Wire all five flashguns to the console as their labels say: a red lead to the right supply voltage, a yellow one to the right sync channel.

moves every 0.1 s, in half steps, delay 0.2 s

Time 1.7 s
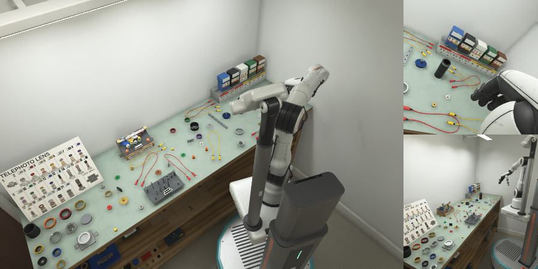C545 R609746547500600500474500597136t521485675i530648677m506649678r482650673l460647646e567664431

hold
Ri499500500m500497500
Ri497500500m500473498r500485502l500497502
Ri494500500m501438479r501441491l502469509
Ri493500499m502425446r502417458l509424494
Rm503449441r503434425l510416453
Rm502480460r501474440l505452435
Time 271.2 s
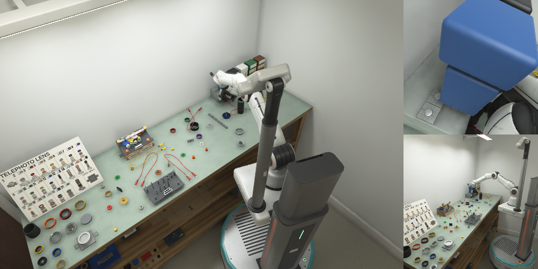C545 R525815647470595505582523553000t524552654i526582657m509564589r486561579l468559572e553707530

R510404465507500496500t500496500i499505500m500499508r500497509l501497508
R509410441504498492500m500500508r500499506l501498506
R481446419500494488500i500502500m499499508r500500503
R445492409495488484500m499499507r500500503l501498504
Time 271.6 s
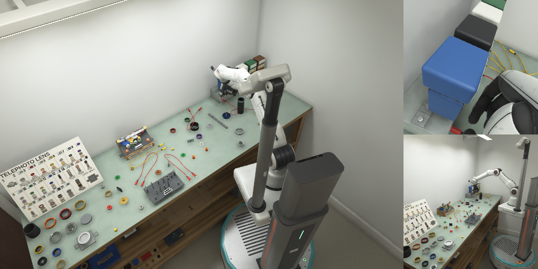C545 R528797641472596510582518554004t524549654i525586657m509563596r486558586l469556577e555692519

R408514426497482485500m500499505
R388510449501480487500m500500503r500500503l501499503
R379506465505480489500t501500500r500500503l501501502
R376508476509482492500r500500503
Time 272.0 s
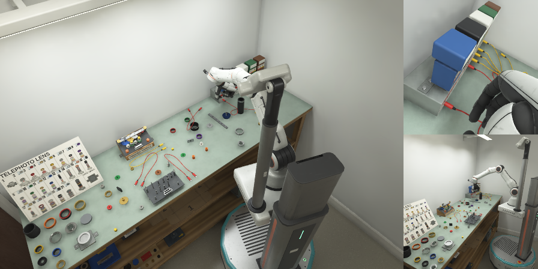C545 R513794625481598508578510562005t524547654i525587657m509561604r486558590l469554582e547688512

R378516489510484493500m500501501l500501502
R379528498509484496500r500499502
R386544513512486500500r500499501
R399556525513490501500
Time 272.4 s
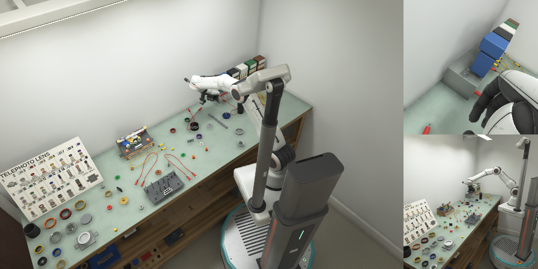C545 R483798622488598512568500573006t525547654i525587657m509562605r486558593l469556584e534697512

R422560527510494501500
R443556523508496502500
R469548515507498503500
R488538508
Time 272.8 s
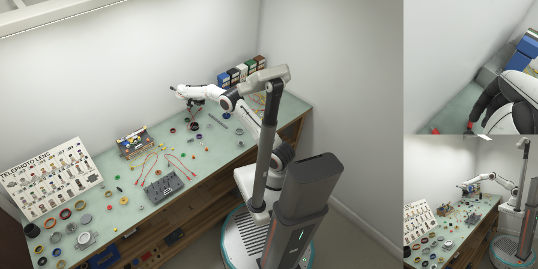C545 R466809627489598517564494576006t525547654i525587657m509562605r486557594l469556585e522716517

R499522503
hold
hold
hold
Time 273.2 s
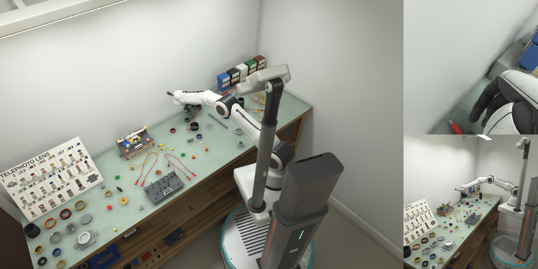C545 R462816628488597519564493577006t525547654i525587657m509562605r486557594l469556585e521720518

hold
hold
R504496499
hold
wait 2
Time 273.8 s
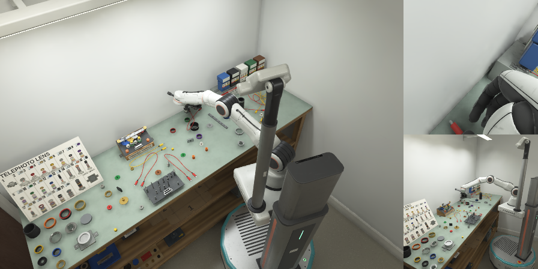C545 R463816629487597520564493577006t525547654i525587657m509562605r486557594l469556585e521719518

R497512507494494506500
R492528513489490509500
R493530512
R494524506497498502500
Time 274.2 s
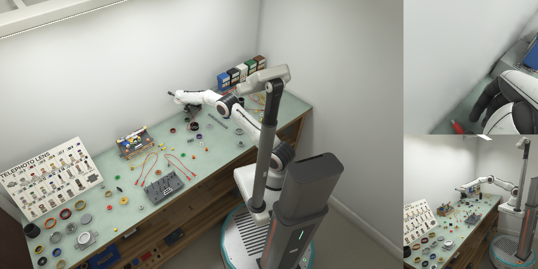C545 R462819630483597515561498579006t525547654i525587657m509562605r486557594l469556585e522722520

R497514502
R500508500
hold
R503500498
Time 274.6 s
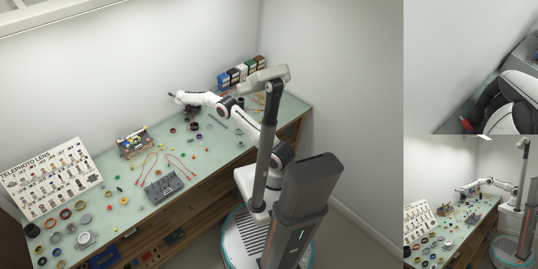C545 R460823631483598513561500580006t525547654i525587657m509562605r486557594l469556585e521726521

hold
Rt500499500
hold
hold
R503502498
Rt499500501i499500500
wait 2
Rt499502501i500497501
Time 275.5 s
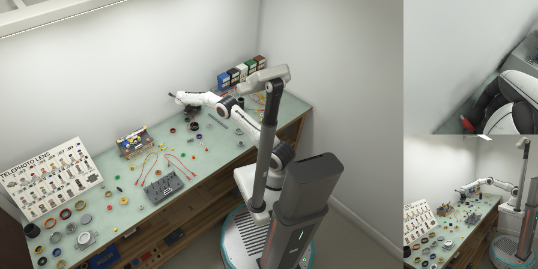C545 R460823631482598514560500580005t525547654i525587656m509562605r486557594l469556585e521725521

Rt499504500i500495500
Rt500504500i501495500
R502502499t500503500i501495500
R502500499t500500499i500498499
Rt500501498i500498498m500500497r500501497l501500498
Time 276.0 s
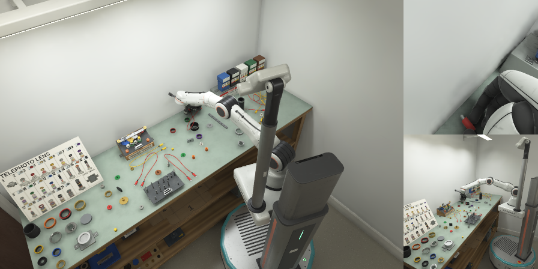C545 R460823631482598514561500580001t524550654i526583657m509562605r486557594l469556585e521726521

Rt501503498i501497498m500500496r500500496l501500496
Rm500500496r500500496
Rt501503500i500497500m500500497r500501497l500501497
Rm500500498
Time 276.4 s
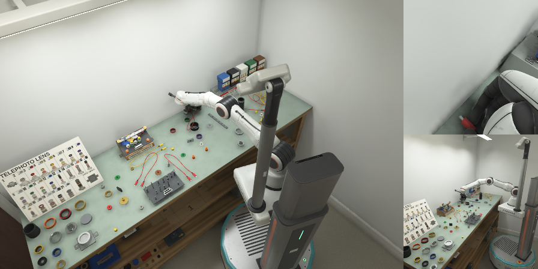C545 R460824631483598513561500580000t524551653i526581655m509562601r486557590l470556581e521726521

hold
R503496498t500503499m500500499
R502478496
R501456494
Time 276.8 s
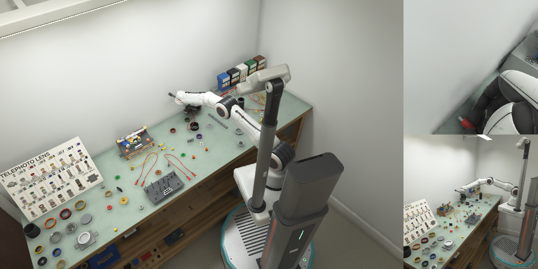C545 R460824631483598513561500580000t525551654i526581656m509562600r486558588l470557580e521725521

R502430484501498502500t501503500i501497499r500500499
R506416472499496503500
R507400460501496504500
R509390451501494504500t500504498i500496498m500500499r500500499l501500499
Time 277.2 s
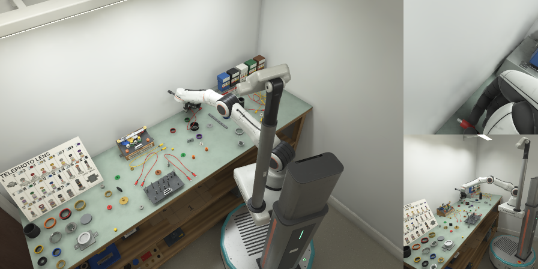C545 R460813628481597514560500580000t525552654i526580656m509562599r486558588l470557580e524714517

R507384445501492504500t500505498i500495498m500500498r500501498
R508386442499492506500m500500497l500500498
R508388442500494507500t501506498i501494498r499501498l500501498
R510386443503494508500t502507497i501494497m500500498r499501498l500501498
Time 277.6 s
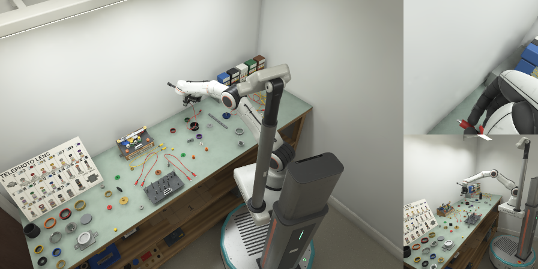C545 R461790618477596514556501583000t524553654i526579656m509562597r486559586l470557579e532694506

R510388443503492508500t502508497i501493497m500501498r500501498
R509386441502490511500t502509496m500501498r500501498l500500498
R509386441503490512500i502492496m500501498r500501498
R511388445505492511500
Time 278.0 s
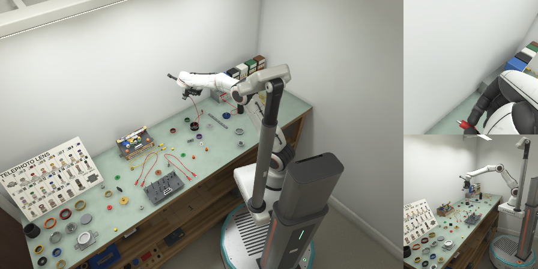C545 R462765605470594515551502586000t524553654i526579657m509563594r486560584l469558576e543679493

R520388451506494513500t502510495i502491495m500500498r500500498l501501499
R534388461506496513500t502511495i501490495m500500497r500501498l501501498
R558396483506502513500
R579414508505506511500
